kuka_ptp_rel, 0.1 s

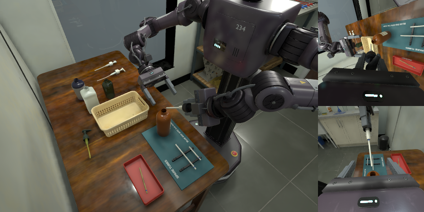R joints 26 58 -29 120 -55 18 -129, 428 -60 248, 10 90 -43, 99 -11 0, 96. L joints 107 64 -103 118 -44 34 139, 436 76 301, -4 -75 -66, 35 61 -71, 32. Torso joints 710. Base. Camera 797 342 774, -44 -52 -73, -76 66 -1

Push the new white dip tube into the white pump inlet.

R: PTP_REL {A1 -6.05, A2 6.67, A3 1.87, A4 2.67, A5 8.73, A6 0.35, A7 2.36}
L: PTP_REL {A1 1.54, A2 -2.90, A3 0.06, A4 -1.12, A5 -2.02, A6 0.08, A7 -0.53}
L: GRIP(0.2)
